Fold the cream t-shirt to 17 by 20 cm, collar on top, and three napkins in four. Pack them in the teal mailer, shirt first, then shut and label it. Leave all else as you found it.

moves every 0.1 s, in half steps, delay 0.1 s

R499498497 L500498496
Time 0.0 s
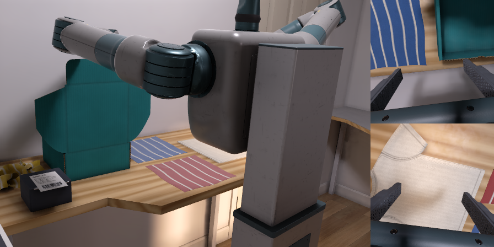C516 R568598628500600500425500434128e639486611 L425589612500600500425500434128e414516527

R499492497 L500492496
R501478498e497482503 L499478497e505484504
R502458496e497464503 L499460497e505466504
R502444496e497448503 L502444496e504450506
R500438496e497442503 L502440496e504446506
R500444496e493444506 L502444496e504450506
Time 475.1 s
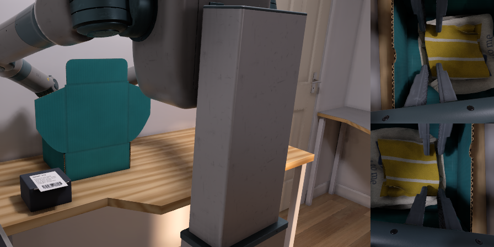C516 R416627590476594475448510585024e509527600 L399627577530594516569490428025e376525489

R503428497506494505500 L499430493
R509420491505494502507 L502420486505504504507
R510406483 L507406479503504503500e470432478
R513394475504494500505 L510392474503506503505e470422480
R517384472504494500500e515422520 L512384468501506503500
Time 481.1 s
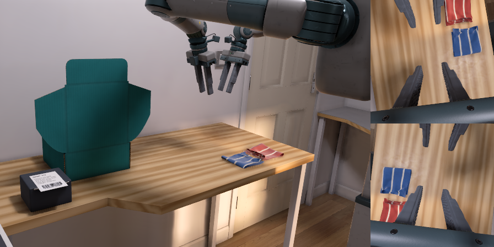C516 R546571632476595481439500580040e643490663 L525571617523595518561500421041e484484526

R514518489497502501503 L512522488497498501503
R530540476497506503500 L529544478497496503500
R550566466494508504500 L548574467494494504500
R559582456491510505500 L557590460493494506500
R564592454489512506500 L561604457490494507500
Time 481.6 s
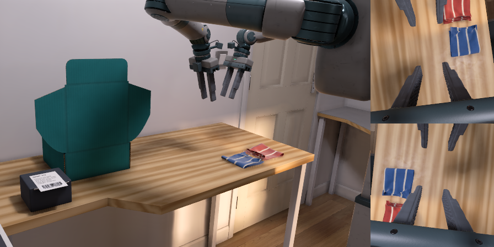C516 R550578629474595480442501581043e646493664 L529579614522596516563499422044e484486527

R562598453489514506500 L561610457490492507500
R558604458487514505500e545568503 L557616460489492506500e524552548
R555606461487514505500 L554618463489490506500
R551610464487512505500 L550620467488490508500
R548612467488510503500 L547622468487490510500
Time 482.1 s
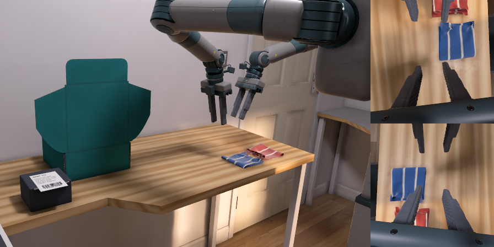C516 R561599621469592475450506586043e657506665 L541602606517598510567496426044e488496534

R544616469488510503500 L544624471486492511500
R539616476489510504500 L537622475485492513500e552574560
R530600481489508504500 L530604481488492512500
R521578487492506503500 L521582487491494509500
R512546492 L512564492495496506500
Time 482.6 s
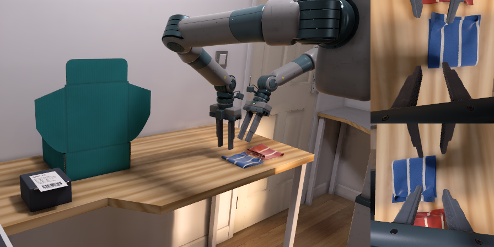C516 R569622616465588470455512588043e664523663 L549626601509600501572494431044e496510546

L505556494
L502546496
L502536496
L502524496
L499516497
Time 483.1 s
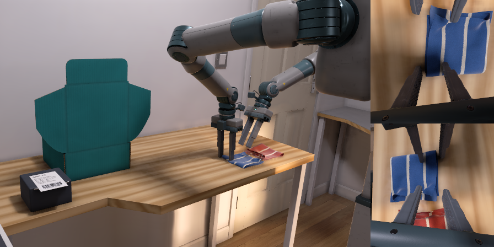C516 R570626616464588469456513589043e666527662 L550637601507600499573494432044e501518549

L499508497
hold
R499500497
hold
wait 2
L502506496501500498496
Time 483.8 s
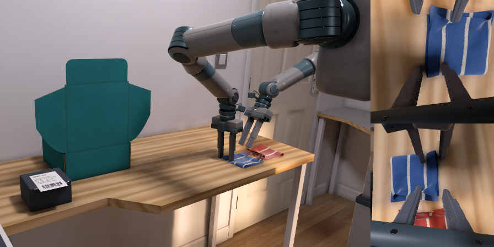C516 R570626616464588469456513589043e666527662 L550637601506600500573495432043e501519549

L502506495501500498493
L505506494499500497500
L507506490499500497495
hold
L508506488498500499494
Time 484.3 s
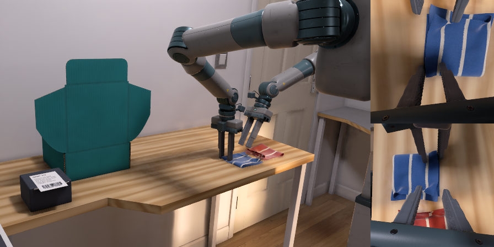C516 R570626616464588469456513589043e666527662 L550637601506600500573496432033e501519549

L509506489
L507506490498500499497
hold
L504506491501500498496
L504506491
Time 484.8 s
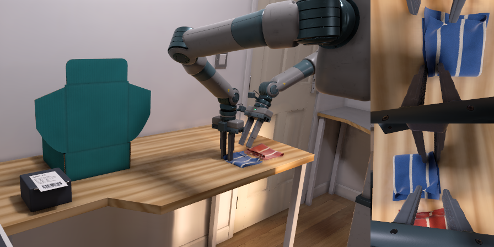C516 R570626616464588469456513589043e666527662 L551637600506600499573495432024e501519549

L504506491500500500495
L506506492
L506506492500500500495
L506506492
L505508489500500500495
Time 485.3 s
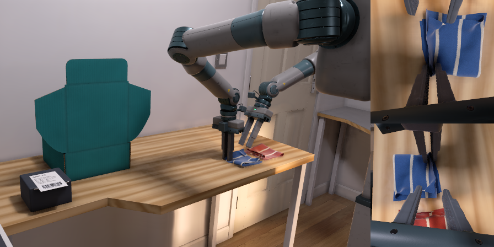C516 R570626616464588469456513589043e666527662 L551637600507600500573495432014e501519549

L505508489
L505508489500500500495
L505508489500500500495
L505508489
hold
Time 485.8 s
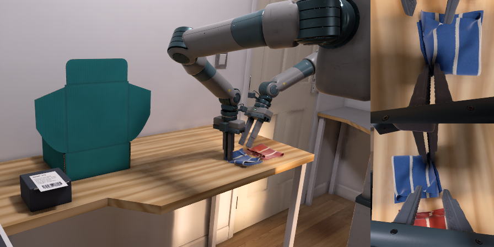C516 R570626616464588469456513589043e666527662 L552637599507600500573495432008e501519548

L504508491498500499500
hold
hold
hold
R498504495507500490500e467490501 L501502494508500488500
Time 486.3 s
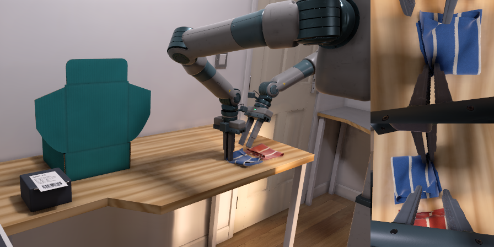C516 R570626616464588469456513589043e666527662 L552637599507600500573495432008e501519548

R496510494513500480500 L500496496515500476500
R492514492520498474500 L497492497524498467500
R492516494523498469500 L497490497527498464500e447520413
R492516494525498469500 L498490499528498462500
R494516495525500468500 L501490498528498462500
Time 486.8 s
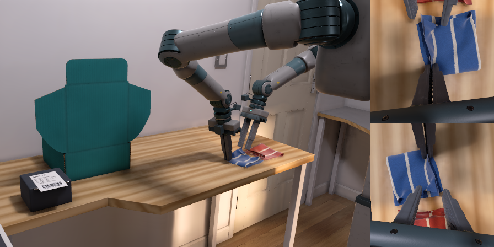C516 R569629615477595478457511590043e655525661 L552636599524596512572490432003e494522538

R494516493525498468500 L501492498528498462500
R492514492523498469500 L501494498527498464500
R494510493517498477500 L498496499520498474500
hold
hold
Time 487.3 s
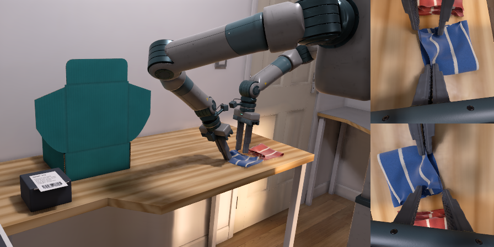C516 R568632614497600492458506590043e636524656 L552635598545585527570485430003e487529520

hold
L504498500
hold
hold
hold
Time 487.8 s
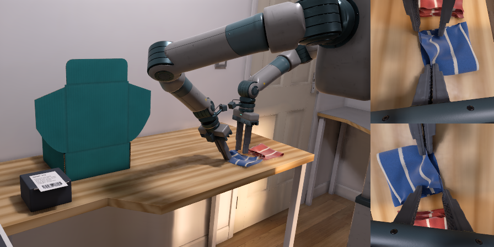C516 R568632614498600493458505590043e633524656 L552635599546584529570485430003e486530518

hold
hold
R497500501500490500500 L503500499503500497500
R492502503502478501500 L503500499504500495500
R488504503501468503500
R488508503501466503500
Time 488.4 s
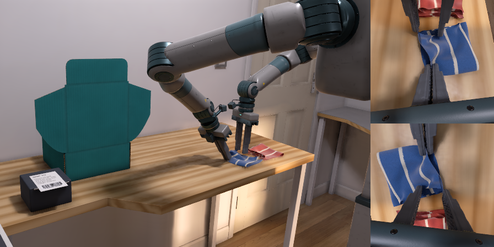C516 R567632614499600493454505588043e633524655 L552635599547583529570485430003e486531517

R492516503501474503500
R497522501
R500524500
R501522498
R500516500e494508495
